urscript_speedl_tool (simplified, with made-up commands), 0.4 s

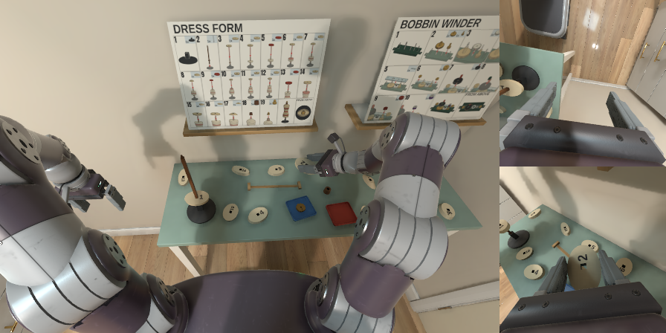R 212 612 514, -62 61 50, 63 0 78, 59. L -427 554 304, 0 100 0, -100 0 -4, 94. Base. Camera 783, 0 78 63, 100 0 0

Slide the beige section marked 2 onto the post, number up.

right: speedl(in_tool([0.173, -0.166, 0.035, 0.36, -0.01, -0.29]), a=5)
right: rq_move(110)
left: speedl(in_tool([0.000, 0.001, 0.000, 0.00, 0.00, 0.00]), a=5)
left: rq_move(0)
set_base([0.000, 0.000, 0.000])
